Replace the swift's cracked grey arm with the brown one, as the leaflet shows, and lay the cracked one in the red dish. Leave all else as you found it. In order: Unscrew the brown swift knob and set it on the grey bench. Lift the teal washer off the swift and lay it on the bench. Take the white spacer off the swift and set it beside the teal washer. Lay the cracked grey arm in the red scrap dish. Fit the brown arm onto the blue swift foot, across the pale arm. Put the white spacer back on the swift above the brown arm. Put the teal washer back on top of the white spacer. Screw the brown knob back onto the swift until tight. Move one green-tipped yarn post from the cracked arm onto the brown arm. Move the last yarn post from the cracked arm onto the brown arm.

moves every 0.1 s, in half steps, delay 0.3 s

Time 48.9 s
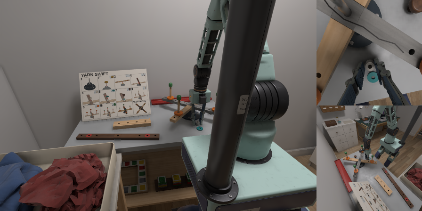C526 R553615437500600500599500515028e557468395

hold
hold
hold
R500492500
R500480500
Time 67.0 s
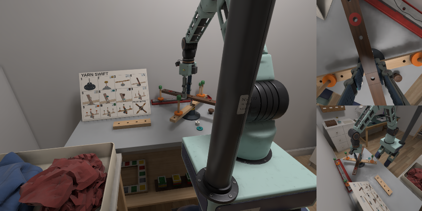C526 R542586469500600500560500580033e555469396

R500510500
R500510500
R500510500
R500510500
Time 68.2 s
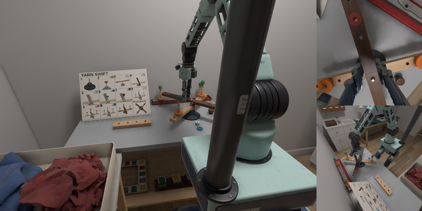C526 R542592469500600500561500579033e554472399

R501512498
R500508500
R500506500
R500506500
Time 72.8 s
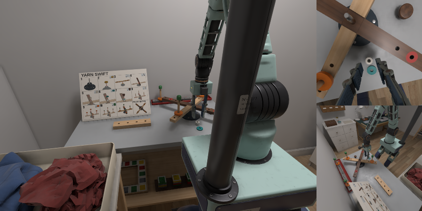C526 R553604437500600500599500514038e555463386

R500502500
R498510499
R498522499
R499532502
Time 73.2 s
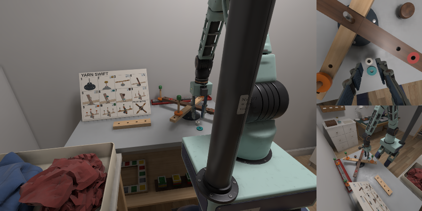C526 R553604437500600500599500514038e555463386

R500536500
R500532500500502500500
R501526498500502500479
R502514501
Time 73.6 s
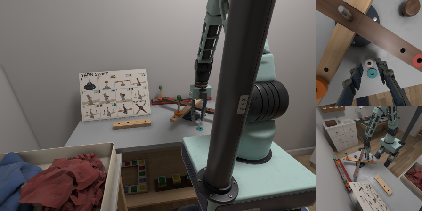C526 R553611437500600500599500514038e554466391

hold
R500500500502498501500
hold
hold
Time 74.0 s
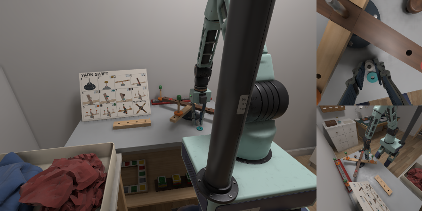C526 R553614437500600500599500513023e554468394

R499486502500500500492
R499470502
R498444510
R497424518
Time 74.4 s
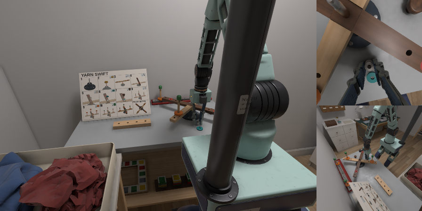C526 R553613437499600500599500514023e554467393

R495410530498500499500
R493408542
R491410552
R488420560
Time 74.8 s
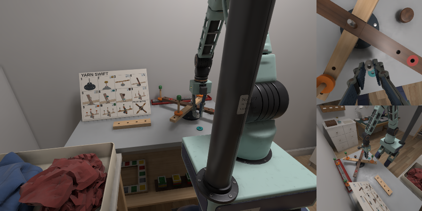C526 R553598441500600501599500514022e555462383

R486442570
R487468574
R491496563
R493516542
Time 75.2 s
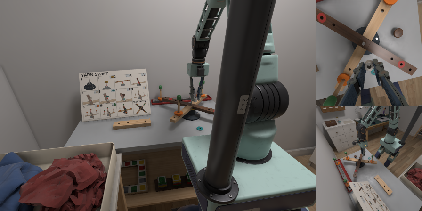C526 R550580453500600500599500514022e555461382

R496522522
R499518508
R500510500
hold
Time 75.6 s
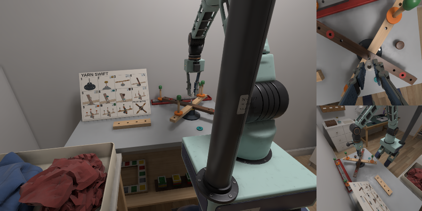C526 R548582464500600500599500514022e553466390

hold
hold
R499502502
R501506503
R501512503
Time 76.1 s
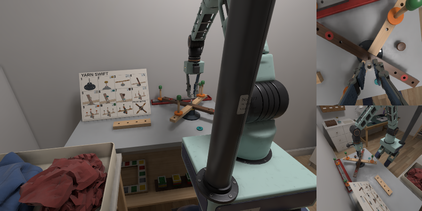C526 R548583464500600500599500514022e553466390

R500518500
R500524500
R500528500
R500532500
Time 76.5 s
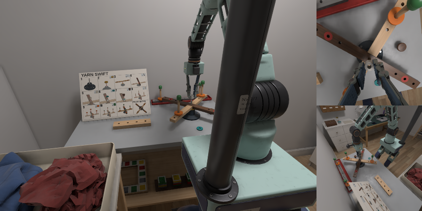C526 R549586464500600500599500514022e553467392

R500534500
R500532500
R500526500
hold
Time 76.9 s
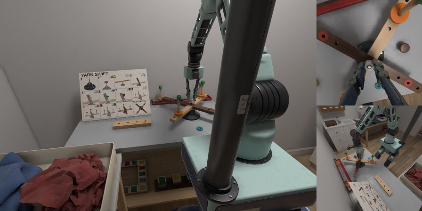C526 R549592464500600500599500514022e553469395

R500504500
hold
hold
R500500500
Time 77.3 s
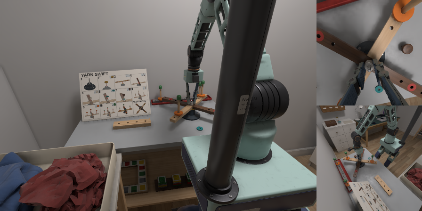C526 R549595464500600500599500514022e553470396

hold
hold
hold
R500500500500500500516
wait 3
R500496500
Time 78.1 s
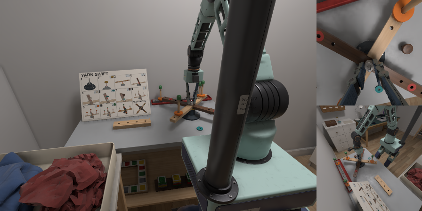C526 R549595464500600500599500514028e553470396

R500486500
R500470500
R500454500
R501448492500500500503
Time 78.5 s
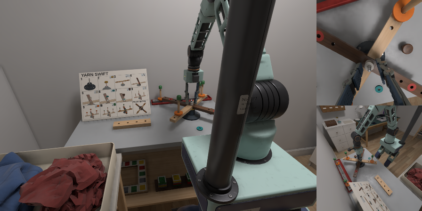C526 R549595464500600500599500514039e553470396

R506456468
R509478442498500499504
R513506421
R512534412
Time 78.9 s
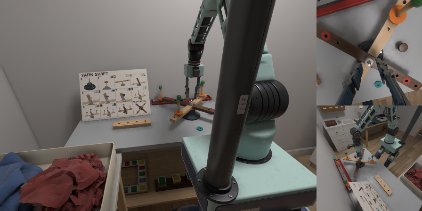C526 R549585463500600500599500514042e554465389

R514554407500500500503
R512560411
R513562415
R509554431
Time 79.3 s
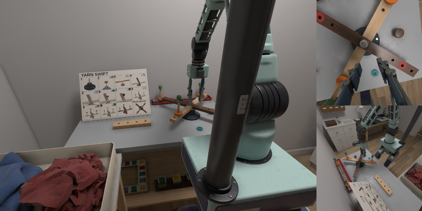C526 R551588445500600500599500514047e556460379

R507542453
R504532474
R502526490
R501518498
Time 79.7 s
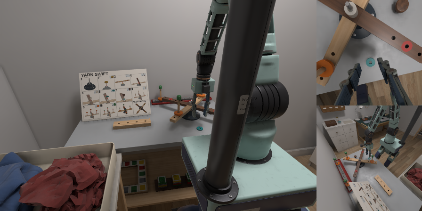C526 R554601428500600500599500514048e556459378

R500508500
R500502500
hold
hold
